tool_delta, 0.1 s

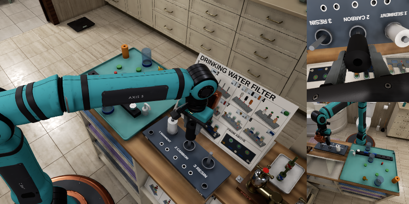R 120 677 485, 0 100 -1, -73 0 68, 38. Camera 844, -2 74 67, 100 3 0

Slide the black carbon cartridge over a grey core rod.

R500500530500500500462
